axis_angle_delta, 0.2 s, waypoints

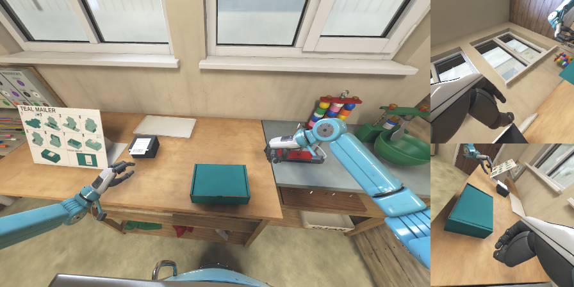R 498 -212 161, 0 0 -100, 48 88 0, 3, tips 15 37 123, 21 55 125, 4 56 125. L 458 381 113, 78 -43 -46, -36 29 -89, 15, tips 15 -25 124, 16 -66 125, 6 -43 73. Base. Head 3 45. Camera 117 4 625, 71 4 -71, 5 -100 0

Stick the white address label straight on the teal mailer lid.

right position: 0.0 0.1 0.0; rotation: -0.91 -0.08 -0.40 0.2; gripper: 0.4; thumb: 0.0 -0.1 0.1; index: 0.0 0.2 0.0; middle: 0.0 0.1 0.0
left position: 1.1 3.8 -1.2; rotation: -0.18 0.31 0.93 7.3; gripper: 1.4; thumb: 0.0 0.1 0.1; index: 0.0 -0.3 0.0; middle: 0.0 0.0 0.1
base: 0.0 0.0 0.0
